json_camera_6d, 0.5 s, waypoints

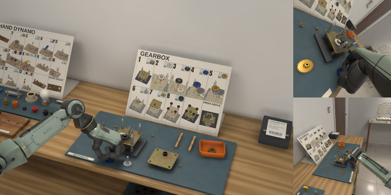R -140 239 1625, 1 93 38, 99 -6 11, 0, tips 22 44 128, 25 67 131, 8 53 86, -13 48 76. Camera 1944, 4 -85 -53
{"arm": {"position": [-0.140, 0.239, 1.625], "rotation": [-0.124, -0.374, 0.919, 0.992, -0.057, 0.110], "gripper": 0.000, "thumb": [0.022, 0.044, 0.128], "index": [0.025, 0.067, 0.131], "middle": [0.008, 0.053, 0.086], "ring": [-0.013, 0.048, 0.076]}}

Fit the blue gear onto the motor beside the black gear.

{"arm": {"position": [-0.140, 0.224, 1.617], "rotation": [-0.124, -0.374, 0.919, 0.992, -0.058, 0.111], "gripper": 0.000, "thumb": [0.023, 0.049, 0.126], "index": [0.026, 0.061, 0.128], "middle": [0.008, 0.053, 0.079], "ring": [-0.013, 0.049, 0.071]}}
